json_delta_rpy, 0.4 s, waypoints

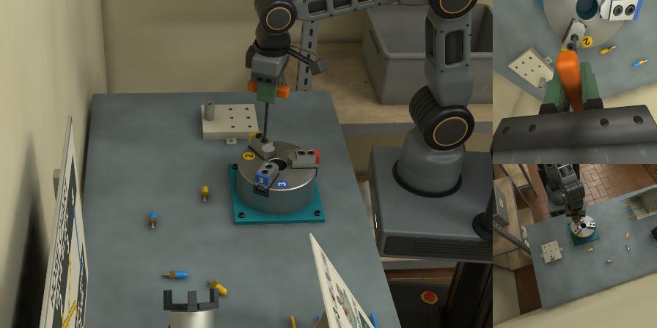R 439 83 237, 0 0 -100, 25 97 0, 17. Base. Camera 469 1470 1162, 0 -78 -63, -100 -4 5

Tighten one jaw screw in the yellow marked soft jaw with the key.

{"arm": {"position": {"x": 0.1, "y": 0.2, "z": -2.2}, "rotation": {"roll": 0.0, "pitch": 0.0, "yaw": -36.8}, "grip": 0.00}, "base": {"forward": 0.1, "left": 0.0, "turn_left": 0.0}}
